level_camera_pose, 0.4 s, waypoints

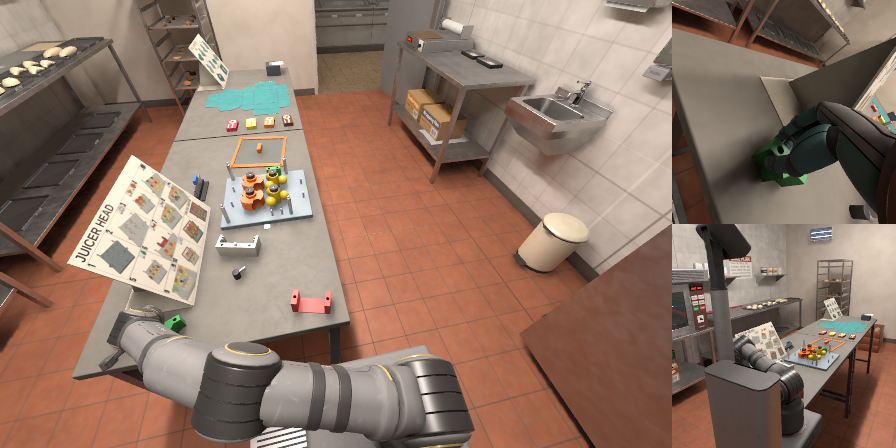R -454 674 261, 0 100 0, -64 0 77, 15, tips 13 25 105, 17 53 105, 4 53 106. Base. Head -12 47. Camera 713, 0 73 68, 100 0 0
R386669315500600500436500577015t500500500i500500500m500500500 B500500500 E500500

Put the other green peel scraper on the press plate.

R386665315500600500436500577000t501520493i500490496m500493497
